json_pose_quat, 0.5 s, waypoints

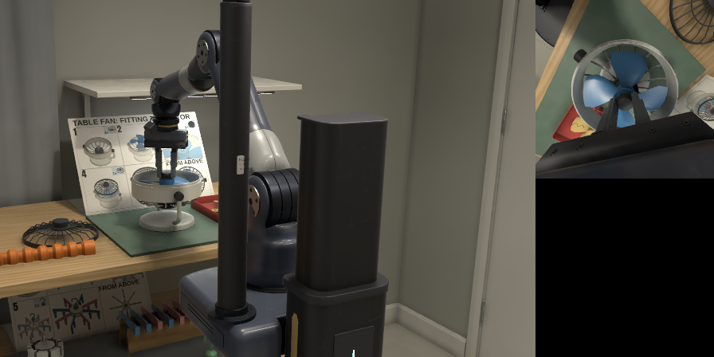R 617 33 995, 0 0 -100, 53 85 0, 26. Base. Camera -1063 634 1416, 85 -47 -24, -47 -88 3
{"arm": {"position": [0.617, 0.033, 0.995], "rotation": [0.002, -0.275, -0.961, -0.002], "gripper": 0.026}, "base": [0.000, 0.000, 0.000]}

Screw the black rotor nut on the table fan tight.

{"arm": {"position": [0.619, 0.032, 0.993], "rotation": [0.001, -0.729, -0.685, -0.001], "gripper": 0.000}}
